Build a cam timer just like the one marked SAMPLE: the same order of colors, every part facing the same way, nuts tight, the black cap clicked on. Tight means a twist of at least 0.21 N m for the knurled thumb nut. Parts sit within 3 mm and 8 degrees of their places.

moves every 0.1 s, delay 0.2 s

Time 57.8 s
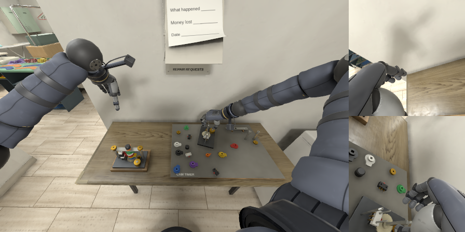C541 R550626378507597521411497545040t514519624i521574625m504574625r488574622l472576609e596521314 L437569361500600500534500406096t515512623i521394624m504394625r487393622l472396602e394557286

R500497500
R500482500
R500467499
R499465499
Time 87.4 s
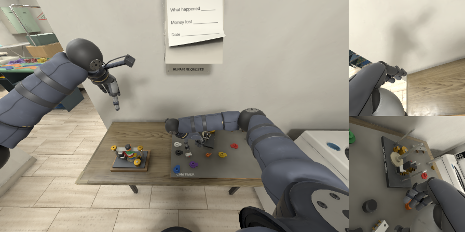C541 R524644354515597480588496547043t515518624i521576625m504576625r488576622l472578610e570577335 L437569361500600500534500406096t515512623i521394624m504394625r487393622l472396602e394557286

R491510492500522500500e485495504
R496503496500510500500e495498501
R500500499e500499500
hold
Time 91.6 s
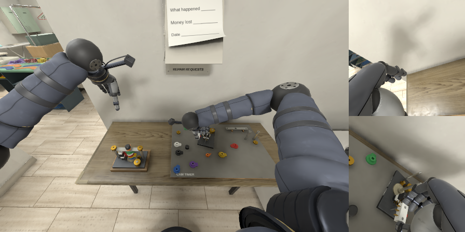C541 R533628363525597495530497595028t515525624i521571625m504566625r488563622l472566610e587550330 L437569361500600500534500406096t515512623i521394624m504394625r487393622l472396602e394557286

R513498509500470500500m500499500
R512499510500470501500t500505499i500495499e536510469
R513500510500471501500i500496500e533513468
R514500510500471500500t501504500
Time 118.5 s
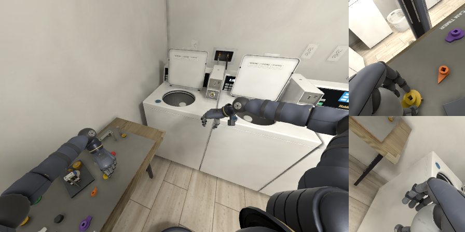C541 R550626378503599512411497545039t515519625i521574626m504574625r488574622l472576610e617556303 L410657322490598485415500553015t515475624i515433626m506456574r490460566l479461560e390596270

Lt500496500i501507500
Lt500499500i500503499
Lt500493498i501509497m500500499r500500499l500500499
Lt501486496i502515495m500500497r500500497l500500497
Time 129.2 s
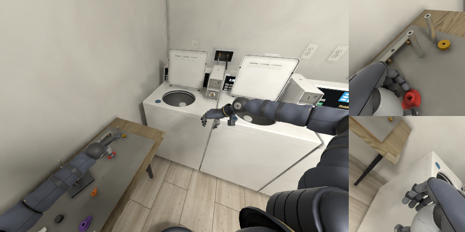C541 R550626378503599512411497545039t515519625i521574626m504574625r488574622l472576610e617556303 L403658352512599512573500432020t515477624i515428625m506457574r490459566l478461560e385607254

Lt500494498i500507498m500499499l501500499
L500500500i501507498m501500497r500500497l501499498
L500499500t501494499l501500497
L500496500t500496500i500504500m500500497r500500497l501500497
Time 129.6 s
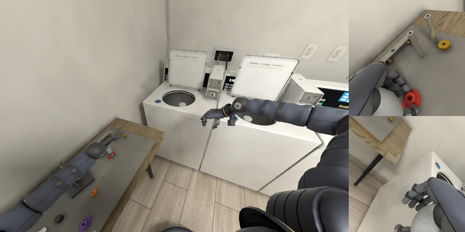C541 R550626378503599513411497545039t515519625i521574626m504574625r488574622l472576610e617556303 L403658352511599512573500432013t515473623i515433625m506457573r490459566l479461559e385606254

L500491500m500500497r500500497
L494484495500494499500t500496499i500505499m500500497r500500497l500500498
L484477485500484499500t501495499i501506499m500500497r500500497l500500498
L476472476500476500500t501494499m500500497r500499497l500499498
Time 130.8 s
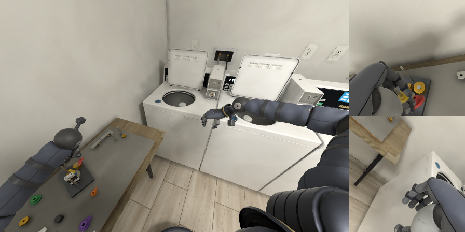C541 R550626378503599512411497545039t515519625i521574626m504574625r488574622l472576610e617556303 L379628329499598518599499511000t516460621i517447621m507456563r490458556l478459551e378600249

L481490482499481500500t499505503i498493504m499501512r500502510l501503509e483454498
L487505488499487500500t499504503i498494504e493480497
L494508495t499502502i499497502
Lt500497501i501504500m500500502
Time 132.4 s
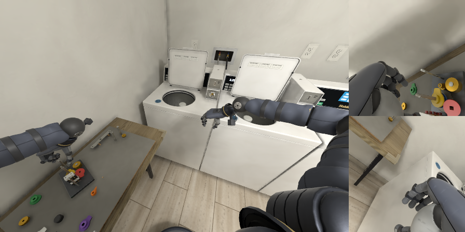C541 R550626378503599513411497545039t515519625i521574626m504574625r488574622l472576610e617556303 L373624322485593468599512488035t515487625i515419626m506457574r490459566l479461560e372560262

L508512503483518511500
L508517502484518512500
L508522502486518514500
L508528501487517515500
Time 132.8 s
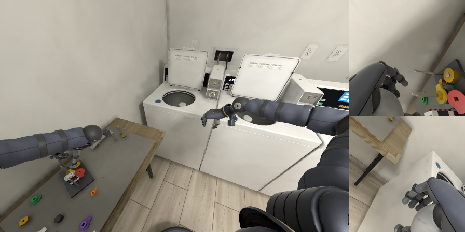C541 R550626378503599512411497545039t515519625i521574626m504574625r488574622l472576610e617556303 L375628323459577452588519456035t515488625i515419626m506457574r490459566l479461560e379556273

L507532501489514513500
L505534501493509508500
L503527500497505504500
L501513499
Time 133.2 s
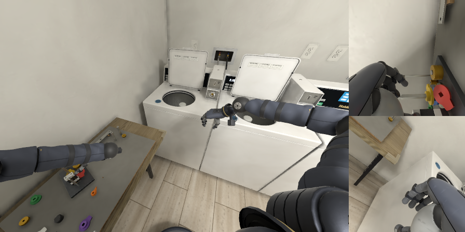C541 R550626378503599513411497545039t515519625i521574626m504574625r488574622l472576610e617556303 L378640323434557451571525434035t515488625i515419626m506457574r490459566l479461560e388564281

L500503499
hold
hold
L500509500501500500500
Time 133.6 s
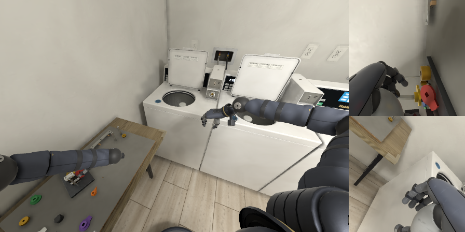C541 R551626378503599513411497546039t515519625i521574626m504574625r488574622l472576610e617556303 L378645323431555452568525431035t515488625i515419626m506457574r490459566l479461560e391569283

L499517501
L500517500
L500513500
L500510500
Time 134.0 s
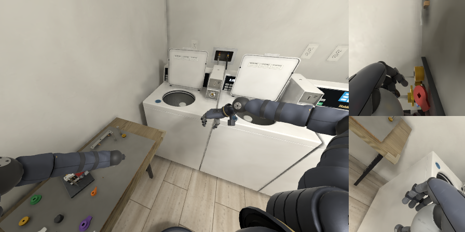C541 R550626378503599512411497545039t515519625i521574626m504574625r488574622l472576610e617556303 L378650323431555453568526432035t515488625i515419626m506457574r490459566l479461560e392572283

L500507500
hold
hold
hold
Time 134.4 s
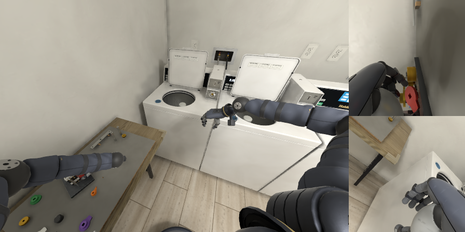C541 R550626378503599513411497545039t515519625i521574626m504574625r488574622l472576610e617556303 L378654323431555453568526432035t514487625i515419626m506457574r490459566l479461560e394576283

Lt501494500i500505500
hold
Lt501499500i500505500
L499501500i500506500
Li500506500
Li500501500
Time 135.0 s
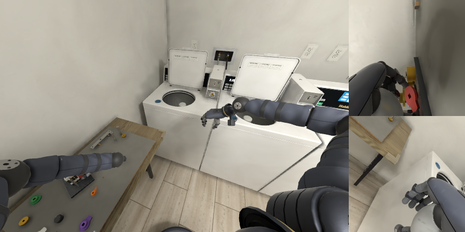C541 R550626378503599512411497545039t515519625i521574626m504574625r488574622l472576610e617556303 L378654323432556453568526432031t514486625i515423626m506457574r490459566l479461560e393576283

Lt502494499i501505499m500500499r500500499l500500499
Lt502491499i501507498m500500497r500500497l500499498
Lt502491499i501508498l501500497
L500500500t502491500i501508499m500500497r500500497l501499497
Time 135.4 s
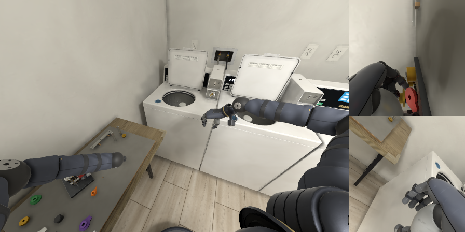C541 R550626378503599512411497545039t515519625i521574626m504574625r488574622l472576610e617556303 L378654323432555453568526432030t513486624i515426626m506457574r490459566l479461560e394576283

L501499501t502490499i501509499m500500497r500500497
L503498502t502489499i501510499m500500497l500500498
L505496504t502488499i501512498m500500497r500500497l500500498
L507495504t502489498i501513497m500500497l500499498
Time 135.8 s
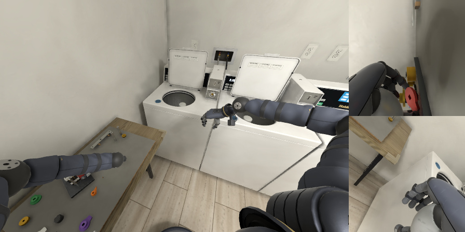C541 R550626378503599513411497545039t515519625i521574626m504574625r488574622l472576610e617556303 L378654324431555453568526432027t514484624i515427625m506457570r490459562l479460556e394576284

L507491505t502488498i501513497m500500497r500499497l501499498
L507488505m500500497l500499498
L507485506t500500501i499501501m500499498r500499498l500499498
L507482506t500500501i500500501e503488505
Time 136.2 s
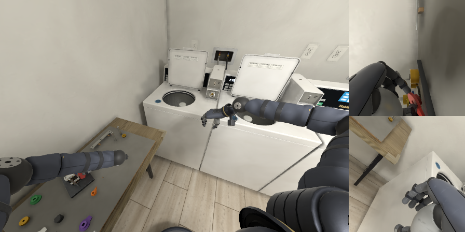C541 R550626378503599512411497545039t515519625i521574626m504574625r488574622l472576610e617556303 L381651325431555453568526432007t515471623i516439623m506457566r490459559l479460553e395575285

L506485505t500503502i499495503m500500511r500501509l501502508
Lt500498501i500499502l501502508
L500499500500499500500t500497501i500501501m500500508
Lt499495500i500506500
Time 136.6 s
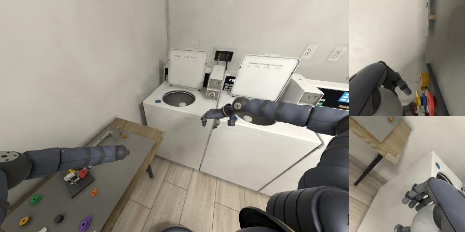C541 R550626378503599513411497546039t515519625i521574626m504574625r488574622l472576610e617556303 L384645328431556453568526431007t515470624i516439625m506457566r490459559l479460554e396571286

L500500500500500500500t499495500i500506500
L500500500t500495500i501506500
Lt500496500i501506500
Lt500499500i500503500
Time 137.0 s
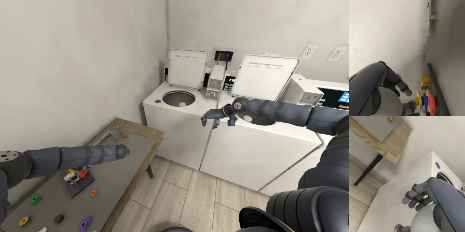C541 R551626378503599512411497545039t515519625i521574626m504574625r488574622l472576610e617556303 L384644328432556452569526432001t515465624i516443626m506457574r490460566l479461560e396571286

L496501498500494493500t500510500i498487500
L490502495500485484500t500519500i498478500
L487502494501480480500t500518500i499479499
L487502493502479479500
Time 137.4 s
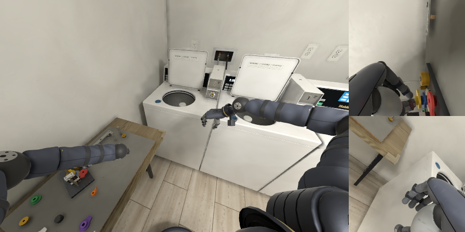C541 R550626378503599512411497545039t515519625i521574626m504574625r488574622l472576610e617556303 L384645328436558450572523434000t515465624i516445626m506457574r490460566l479461560e394571285

L491501495502485485500t500504500
L496500498501494494500i500499500
L500500500
hold
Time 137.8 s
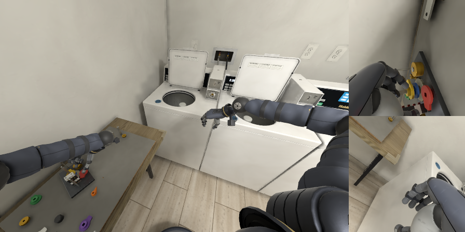C541 R551626378503599513411497545039t515519625i521574626m504574625r488574622l472576610e618556303 L380646325470573438591501458027t515482624i515424625m506457574r490460566l479461560e388570280

hold
L500506500
L501515501
L501517501
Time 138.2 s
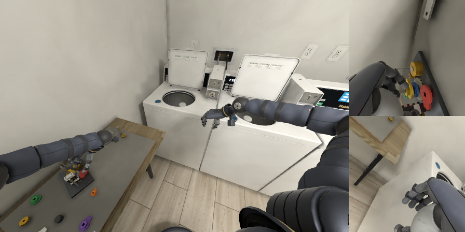C541 R550626378503599512411497545039t515519625i521574626m504574625r488574622l472576610e617556303 L380646325472573438591500459027t515482625i515424625m506457574r490460566l479461560e388570280

L500515500e505506503
L500511499
L500508499
hold
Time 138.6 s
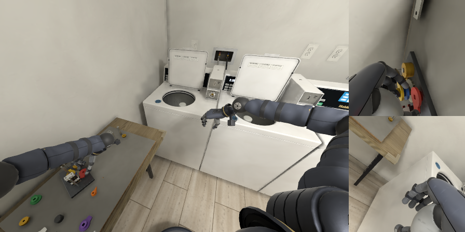C541 R550626378503599512411497545039t515519625i521574626m504574625r488574622l472576610e617556303 L380653325471573438591500458027t515482625i515424625m506457574r490460566l479461560e390574281

L499501499
L499500500
hold
Lt500498500i500502500
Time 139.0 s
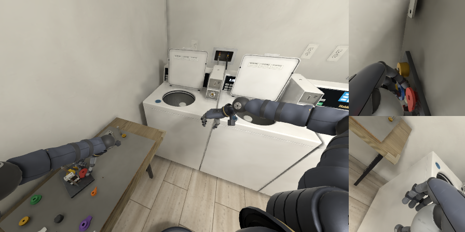C541 R550626378503599513411497545039t515519625i521574626m504574625r488574622l472576610e617556303 L380655325471573438591500458027t515482625i515424625m506457574r490460566l479461560e391575281

Lt500494500i500505500
Li500505500
Lt500495500i500505500
Lt500499500i500502500
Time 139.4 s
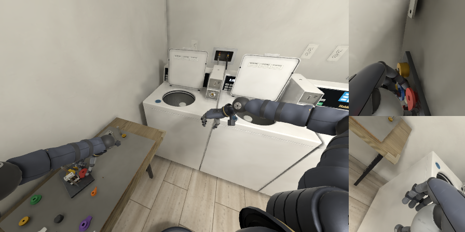C541 R550626378503599512411497545039t515519625i521574626m504574625r488574622l472576610e617556303 L380655325471573438591500458022t515479625i515427626m506457574r490460566l479461560e391575281

Lt501494499i501507499m500500499r500500499l500500499
Lt501489497i501512497m500500497r500500497l500500497
Lt501487497i501513497m500500497
Lt501486497i501514497m500500497r500500497l501500497
Li502513497m500500497r500500497
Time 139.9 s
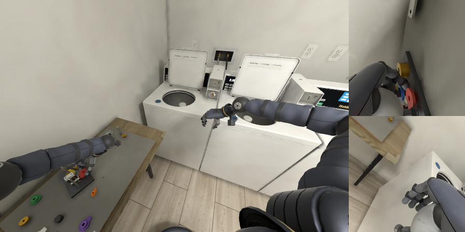C541 R550626378503599512411497545039t515519625i521574626m504574625r488574622l472576610e617556303 L380655325471573438591500458019t515477624i515429625m506457573r490460565l479461558e391575281

L500499500m500500497r500500497l501499498
L501497501m500500497r500500497l500500498
L501495502
L502493503m500500497r500499497l500500498
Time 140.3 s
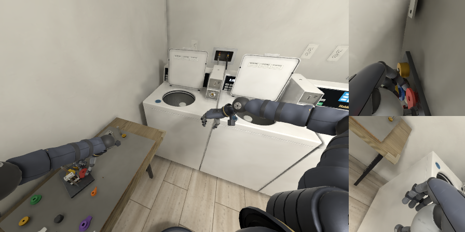C541 R550626378503599512411497545039t515519625i521574626m504574625r488574622l472576610e617556303 L380654325471573438591500458019t515477624i516430625m506457568r490460561l479460555e391575281

L502491504
L504490505m500500497r500499498l500499498
L505489506
L507488508
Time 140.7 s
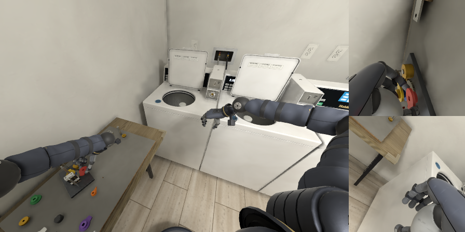C541 R550626378503599512411497545039t515519625i521574626m504574625r488574622l472576610e617556303 L381651326471573438591500458019t515477624i516430625m506457565r490459558l479460553e391573282

L508488509m500499499r500499499l500499499
L506492507
hold
L500499500
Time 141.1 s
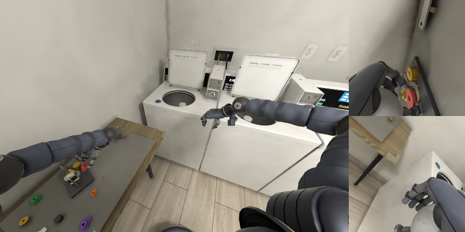C541 R550626378503599512411497545039t515519625i521574626m504574625r488574622l472576610e617556303 L384646330471573438591500458019t515477624i516430625m506456563r490458557l478459551e393571284

hold
L500500500501500500500
L503500502509499496500
L508500505519499491500
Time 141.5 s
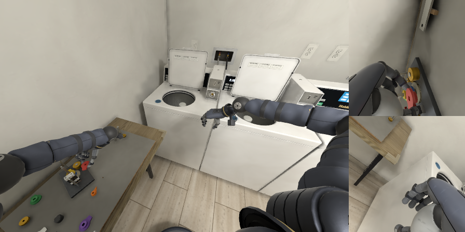C541 R551626378503599512411497545039t515519625i521574626m504574625r488574622l472576610e617556303 L384646330471573438591500458020t515477624i516430625m506456563r490458556l478459551e393571284

L509500506525499489500e474491478
L509501506527498488500
L510501506527498488500
L511502505526499489500
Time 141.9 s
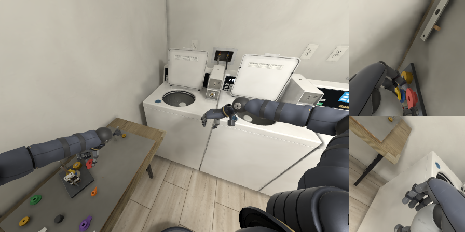C541 R550626378503599512411497546039t515519625i521574626m504574625r488574622l472576610e617556303 L388647333483591462592500460019t515477624i516430625m506456563r490458556l478459551e385569278

L510502506527499489500
L510503506527499489500
L510503506527498489500e486508475
L510504506527498489500
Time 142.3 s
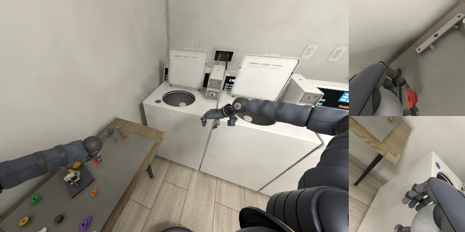C541 R550627378503599512411497545039t515519625i521574626m504574625r488574622l472576610e617556303 L393648338500600502592500462019t515477624i516430625m506456563r490458556l478459551e375570266

L511505506527499489500
L511505506527499489500
L510505506528499490500
L511506507528499490500
